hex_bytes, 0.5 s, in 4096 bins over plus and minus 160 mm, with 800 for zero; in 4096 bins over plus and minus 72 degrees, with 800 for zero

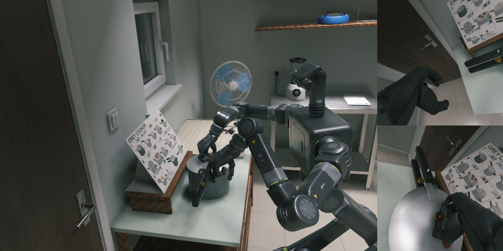R 42 747 1338, 0 100 0, -87 0 -49, 13, tips 17 27 107, 18 65 108, 6 45 65, -11 42 57, -22 41 52. L 76 607 957, 1 100 0, 100 0 4, 44, tips 15 -17 124, 24 -76 125, 6 -77 126, -10 -41 66, -21 -39 60. Base. Camera 911, -3 38 92, 100 7 0

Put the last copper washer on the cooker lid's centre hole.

802805822800800800FFF8008008008008008008008008008008008008008008008008008008008008008AD800800800800800800800800800800800800800800800800800800
